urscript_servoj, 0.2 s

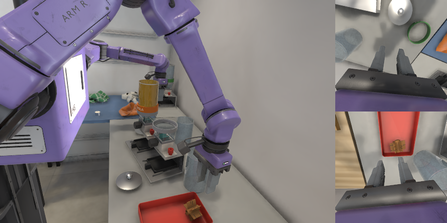R joints 140 -14 4 106 27 -39 -7, 480 -160 171, 0 3 -100, -26 97 3, 34. L joints 137 81 37 98 -54 -99 60, 460 484 224, 1 0 -100, -28 96 0, 30. Torso joints 778. Base. Camera 253 -525 538, 24 90 -36, 97 -22 8
servoj([2.4506, -0.2357, 0.0750, 1.8528, 0.4750, -0.6888, -0.1213]) # right
rq_move(162) # right
servoj([2.3931, 1.4211, 0.6427, 1.7094, -0.9476, -1.7306, 1.0410]) # left
rq_move(172) # left
set_torso([0.778])
set_base([0.000, 0.000, 0.0000])

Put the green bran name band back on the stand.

servoj([2.4441, -0.2220, 0.0619, 1.8340, 0.4015, -0.6922, -0.0885]) # right
servoj([2.3435, 1.5013, 0.6145, 1.6078, -1.0353, -1.6503, 0.8566]) # left
set_base([0.000, 0.000, -0.0003])
